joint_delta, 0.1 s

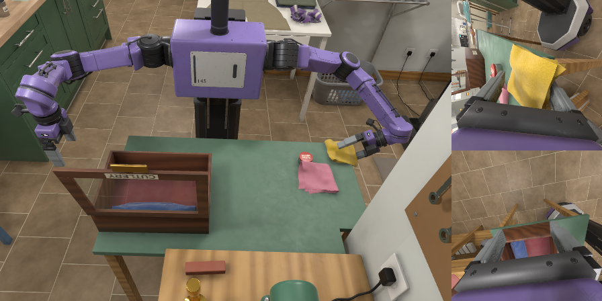R joints 84 72 117 90 -35 -145 -15, 493 -446 224, 0 0 -100, -100 -1 0, 92. L joints 125 115 42 80 -10 -125 14, 267 519 9, 1 -82 -58, 0 58 -82, 86. Torso joints 756. Base. Camera 1131 8 931, -68 2 -73, -1 100 4

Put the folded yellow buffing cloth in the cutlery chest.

L495490503484517486502497 B500500500
